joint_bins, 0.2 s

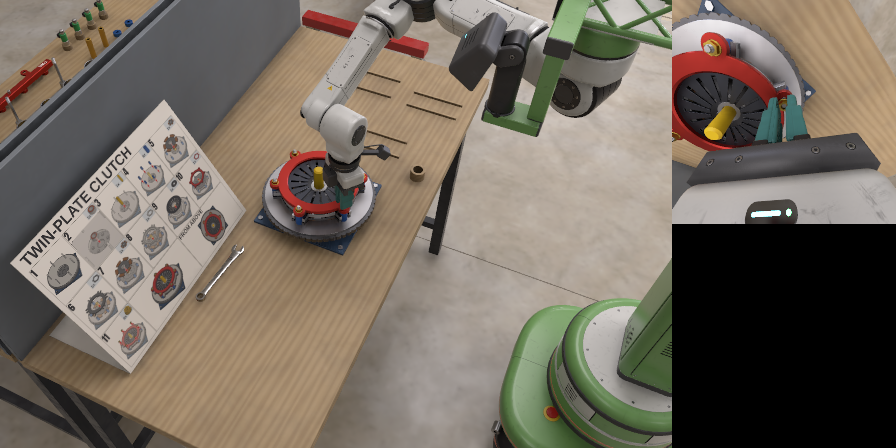R joints 21 97 -117 100 -87 62 -155, 729 191 116, 0 0 -100, -78 63 0, 12. Torso joints 499. Base. Camera 345 1072 1250, 26 -56 -79, -91 -42 0

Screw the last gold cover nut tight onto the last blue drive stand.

127 127 127 127 127 127 128 1 128 128 128 128
